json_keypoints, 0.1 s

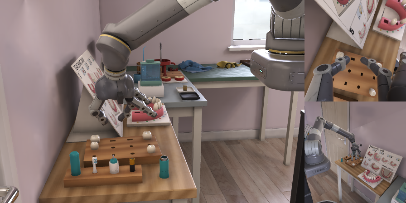R 612 94 107, 16 -44 -88, -90 -44 5, 30, tips 0 -28 176, 30 124 157, 0 26 178, -30 125 157. Base. Camera 410 1018 435, 8 -96 -28, -100 -8 -2
{"arm": {"points": [591.8, 146.9, 213.1, 634.1, 104.6, 106.1, 588.9, 82.6, 108.8], "thumb": [0.0, -27.9, 176.0], "index": [30.3, 124.0, 157.3], "middle": [0.0, 25.8, 178.4], "ring": [-30.3, 124.8, 156.9]}, "base": [0.0, 0.0, 0.000]}

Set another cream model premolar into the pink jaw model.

{"arm": {"points": [623.5, 185.6, 206.4, 662.8, 141.3, 99.0, 616.1, 122.5, 101.5], "thumb": [0.0, -28.0, 175.9], "index": [30.3, 124.3, 157.1], "ring": [-30.3, 125.0, 157.1]}, "base": [0.2, 0.0, 0.000]}
